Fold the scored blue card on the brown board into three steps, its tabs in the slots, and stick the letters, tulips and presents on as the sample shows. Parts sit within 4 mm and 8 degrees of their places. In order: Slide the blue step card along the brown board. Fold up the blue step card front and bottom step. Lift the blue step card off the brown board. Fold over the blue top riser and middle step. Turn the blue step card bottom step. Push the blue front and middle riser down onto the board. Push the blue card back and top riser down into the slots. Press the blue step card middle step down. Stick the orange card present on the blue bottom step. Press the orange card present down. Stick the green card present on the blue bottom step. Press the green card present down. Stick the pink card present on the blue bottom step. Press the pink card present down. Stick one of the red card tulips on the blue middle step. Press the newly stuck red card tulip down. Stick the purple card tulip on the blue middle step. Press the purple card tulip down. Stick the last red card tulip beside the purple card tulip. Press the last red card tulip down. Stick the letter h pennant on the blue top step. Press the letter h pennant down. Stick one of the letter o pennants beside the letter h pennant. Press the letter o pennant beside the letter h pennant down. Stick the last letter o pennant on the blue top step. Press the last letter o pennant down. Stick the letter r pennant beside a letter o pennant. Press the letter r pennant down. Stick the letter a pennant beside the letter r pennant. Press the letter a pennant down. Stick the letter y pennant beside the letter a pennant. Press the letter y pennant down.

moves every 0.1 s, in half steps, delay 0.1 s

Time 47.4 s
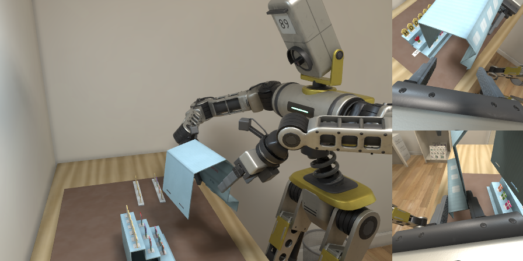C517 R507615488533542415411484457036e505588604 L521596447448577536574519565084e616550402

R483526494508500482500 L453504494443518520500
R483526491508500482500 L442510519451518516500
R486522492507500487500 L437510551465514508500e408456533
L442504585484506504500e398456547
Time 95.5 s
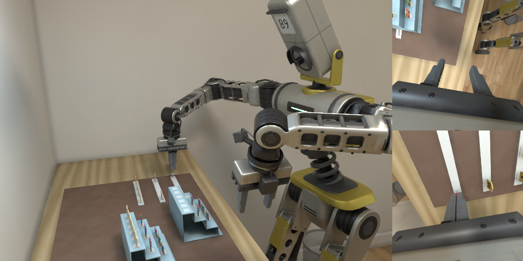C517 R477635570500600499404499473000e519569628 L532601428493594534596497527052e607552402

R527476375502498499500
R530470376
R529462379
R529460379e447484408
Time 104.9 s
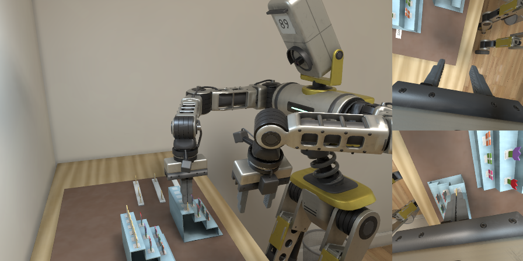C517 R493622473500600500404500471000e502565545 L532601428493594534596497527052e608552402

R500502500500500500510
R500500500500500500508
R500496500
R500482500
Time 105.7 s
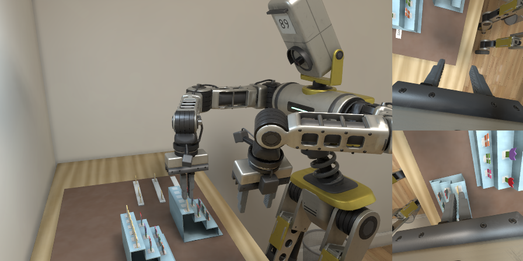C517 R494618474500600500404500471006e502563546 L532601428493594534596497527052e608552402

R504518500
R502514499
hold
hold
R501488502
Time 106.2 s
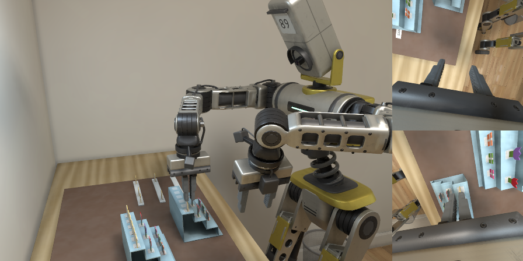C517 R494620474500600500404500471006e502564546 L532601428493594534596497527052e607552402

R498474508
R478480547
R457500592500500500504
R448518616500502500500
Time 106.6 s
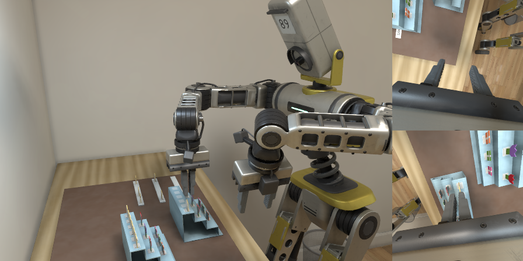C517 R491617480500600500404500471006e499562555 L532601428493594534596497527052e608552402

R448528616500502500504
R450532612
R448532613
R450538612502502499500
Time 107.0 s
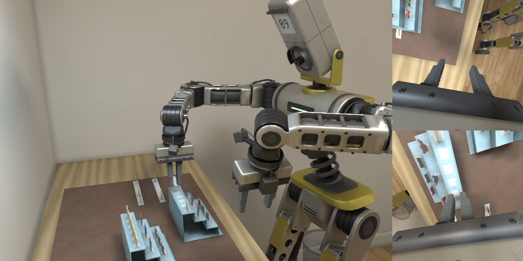C517 R479623508499600499404499472012e496566579 L532601428493594534596497527052e608552402

R450544608502502499504
R454560599500502500500
R461570586
R478550551
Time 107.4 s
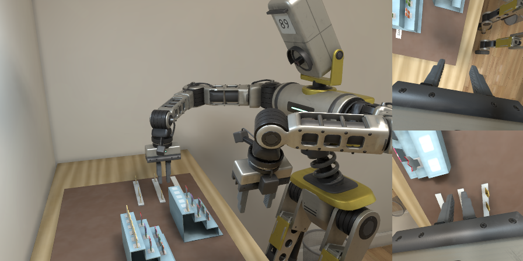C517 R469636530500600499404500473016e499571595 L532601428493594534596497527052e608552402

R493518516
hold
R500498500
R500502500
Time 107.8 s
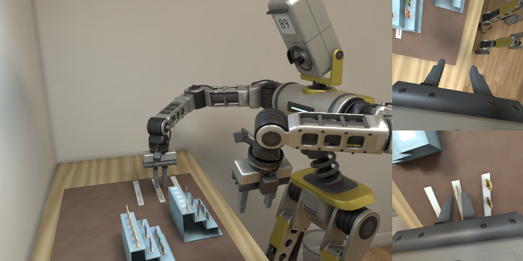C517 R468638532500600500404500473016e499572596 L532601428493594534596497527052e608552402

R500520500
R499540503
R499536503e499510494
R498520501e498498497
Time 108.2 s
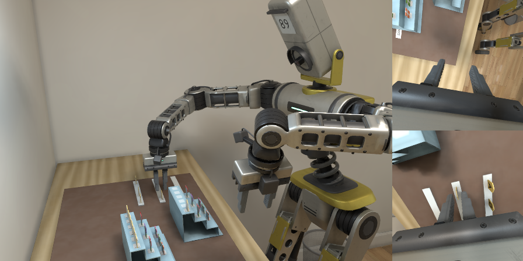C517 R468643532500600500404500473016e499574595 L532601428493594534596497527052e607552402

R500506500e499498498
R502500499500500500484
hold
R501502502
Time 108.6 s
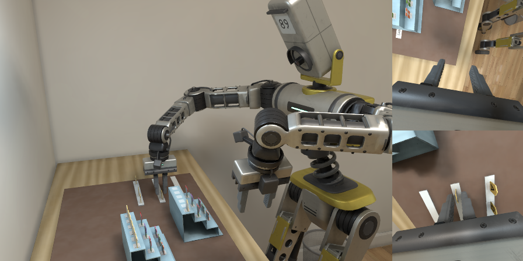C517 R468644532500600500404500473001e499574595 L532601428493594534596497527052e607552402

hold
hold
hold
R500468500
R501434497
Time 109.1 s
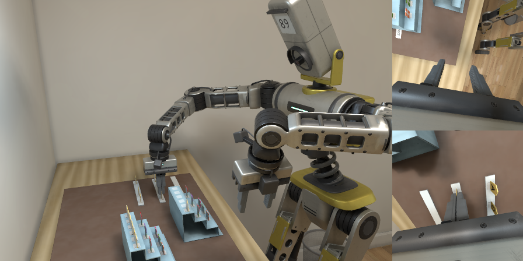C517 R468642532500600500404500473000e499573596 L532601428494594534596497527052e608552402

R511410474
R523408446
R532422423
R538444408500498500500
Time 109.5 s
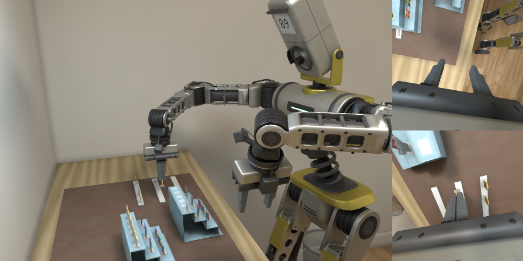C517 R471625525499600499404499473000e498566590 L532601428493594534596497527052e607552402

R542466399
R547482394500498500500
R547490391
R547490391500498500500e506486400
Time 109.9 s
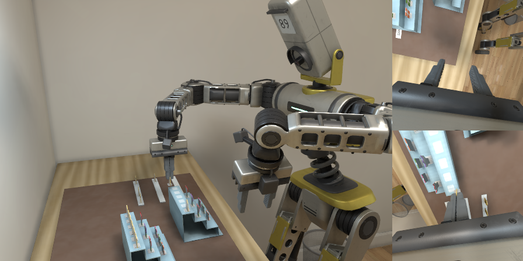C517 R481619503500600500404499472000e496564571 L532601428494594534596497527052e607552402

R547490391
R542494399500498500500
R527496437
R509500479
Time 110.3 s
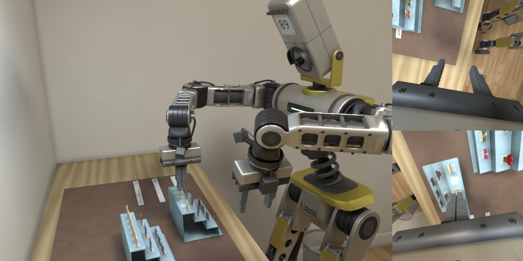C517 R491617480500600500404500470000e500562552 L532601428493594534596497527052e607552402

hold
hold
R500500500
hold
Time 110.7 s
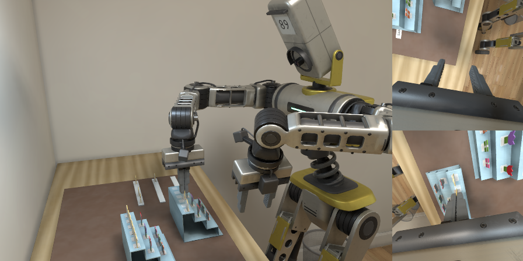C517 R491617480500600500404500471000e500562552 L532601428493594534596497527052e607552402

R500508500
R500524500
R500532500
R500524500
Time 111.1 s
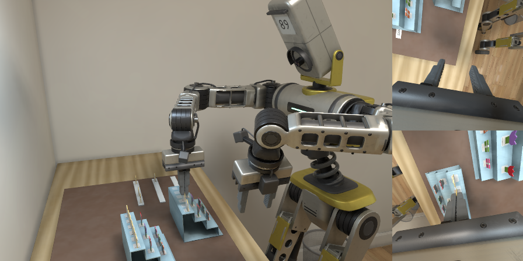C517 R491620480500600500404500471000e500564552 L532601428493594534596497527052e608552402

R500510500
hold
R500500500500500500510
R500500500500500500508
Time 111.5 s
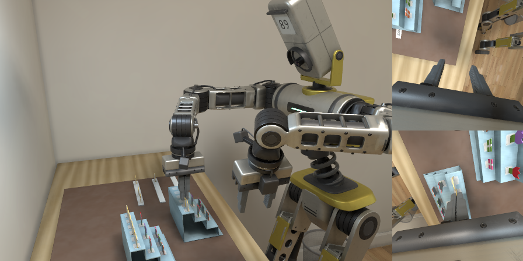C517 R491623480500600500404500471000e500565552 L532601428493594534596497527052e608552402

hold
hold
R500490500
R500474500
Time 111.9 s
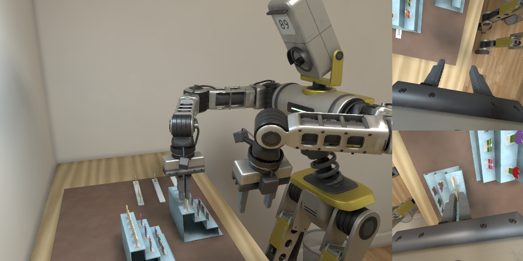C517 R491622480500600500404500471006e500565552 L532601428493594534596497527052e608552402

R504470503
R511484503
R513504502
R507516501
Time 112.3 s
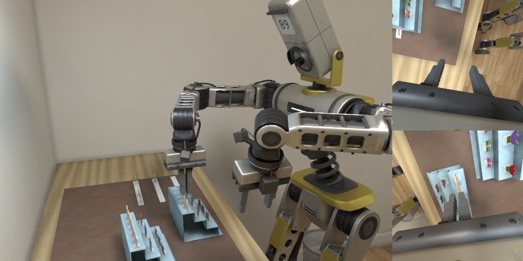C517 R492618480500600500404500471006e499563552 L532601428493594534596497527052e607552402

R503518501
hold
hold
R500506500
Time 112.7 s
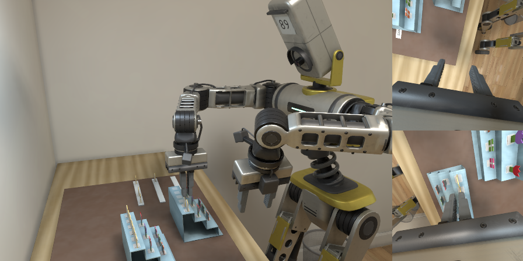C517 R493620480499600500404499471006e499564553 L532601428493594534596497527052e607552402

hold
R500496500
R500478500
R482472521
R455488559
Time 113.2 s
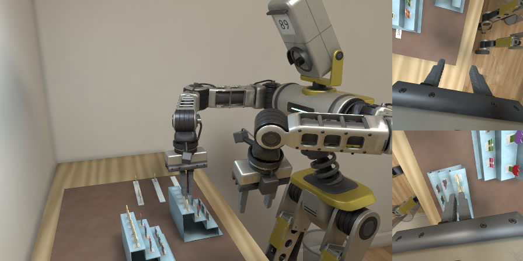C517 R491616482500600500404500471006e499562554 L532601428493594534596497527052e607552402

R432512588500502500503
R426530594
R430540592
R432546588
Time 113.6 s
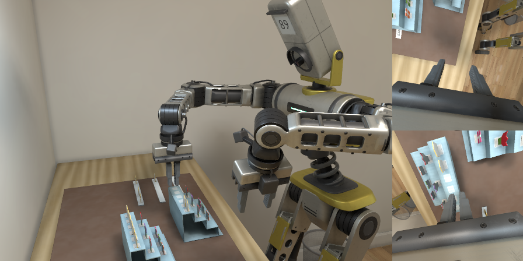C517 R478620499500600500404500471009e496565571 L532601428493594534596497527052e607552402

R432548588500502500503
R430548589
R430546589
R430544589
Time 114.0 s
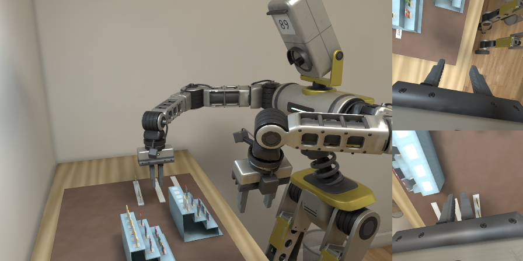C517 R463631518500600500404500472012e496570583 L532601428493594534596497527052e608552402

R430536592500502500504
R428524593
R444514572
R473506533
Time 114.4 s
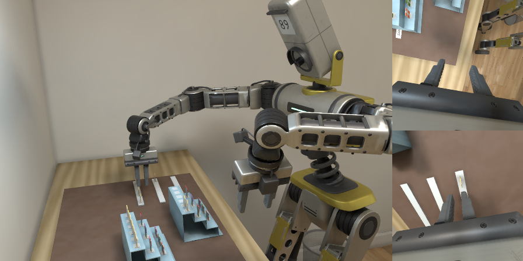C517 R448637537500600499404500473016e498573589 L532601428493594534596497527052e608552402

R494500506
hold
hold
hold
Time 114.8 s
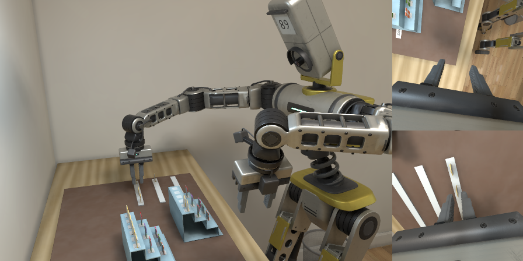C517 R446638539500600499404500473016e498573589 L532601428493594534596497527052e608552402

hold
R501500497
hold
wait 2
R501522502
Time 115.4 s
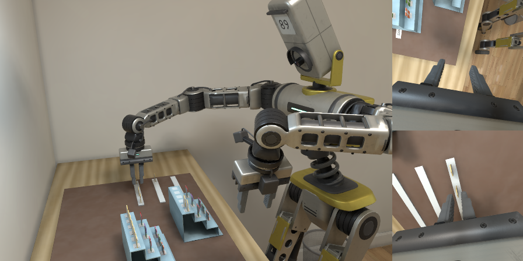C517 R446638539500600500404500473016e498573589 L532601428493594534596497527052e607552402

R500540504
R500538504
R498520501
hold
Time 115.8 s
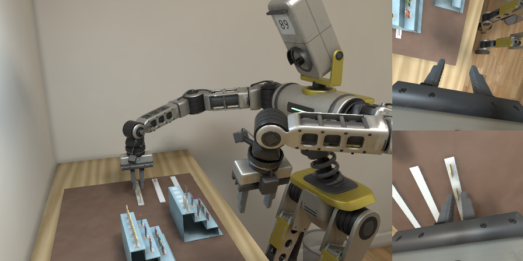C517 R446644540500600499404500473016e498576589 L532601428493594534596497527052e607552402

R500500500500500500484
hold
hold
hold
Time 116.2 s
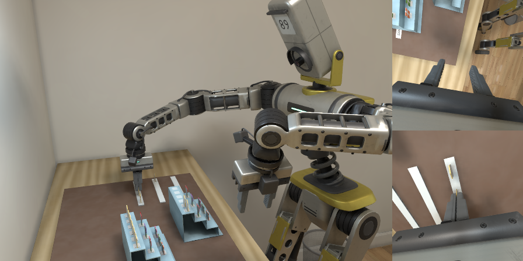C517 R446645539500600499404500473000e498576588 L532601428493594534596497527052e607552402

hold
hold
R500468500
R504436495e500464509
R530424463
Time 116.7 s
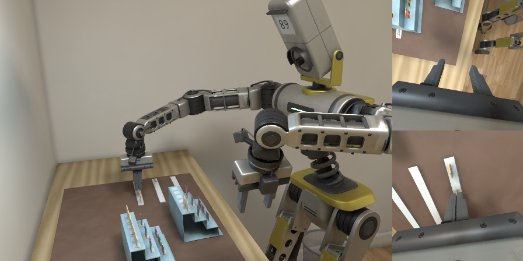C517 R446640539500600499404500473000e498572590 L532601428494594534596497527052e607552402

R558434427
R574448406
R576458403500498500500
R579466399
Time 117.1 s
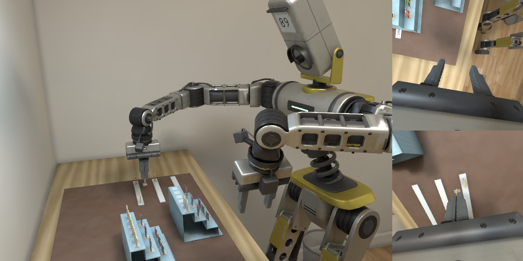C517 R459627524500600500404499473000e497567584 L532601428494594534596497527052e608551402

R579468399500498500500
R581470398
R579472399
R579478399499498498500e506480416
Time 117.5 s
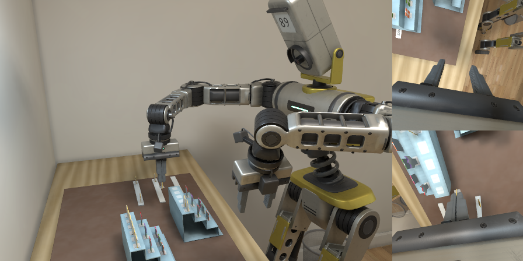C517 R476620502499600500404499472000e496564570 L532601428494594534596497527052e607551402

R576486405e511486416
R548492442500498500500
R516496480
hold
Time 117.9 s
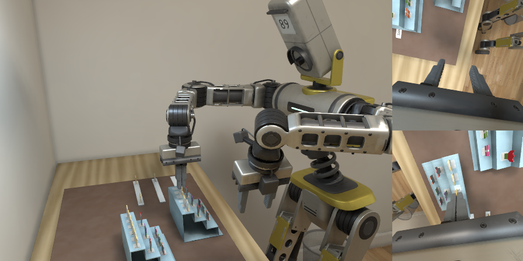C517 R489617486499600500405499470000e498562558 L532601428493594534596497527052e607552402

R498502501
R500504500
R498518501
R497530504500502500500
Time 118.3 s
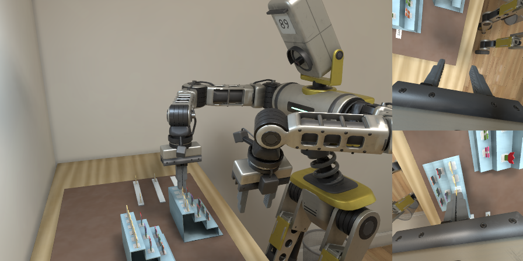C517 R489618486500600500405500470000e498563558 L532601428493594534596497527052e607552402

R498528501
R500516500
hold
R500502500500500500510
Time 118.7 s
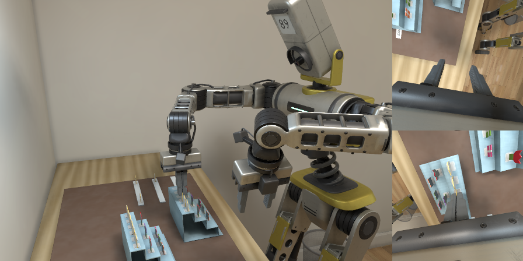C517 R489623487500600500404500471000e498565559 L532601428493594534596497527052e608552402

R500500500500500500508
R500496500
R500482500
R500468500
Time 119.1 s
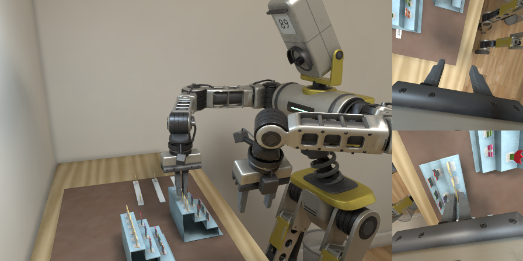C517 R489622487500600500404500471006e498564559 L532601428493594534596497527052e608552402

R506476503
R514494504
R511510503
R504518500
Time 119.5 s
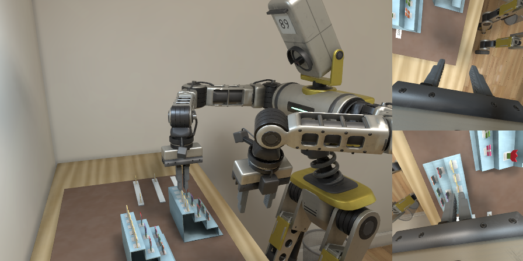C517 R490619487500600500404499471006e498563560 L532601428493594534596497527052e608552402

R500514500
hold
hold
R500488500
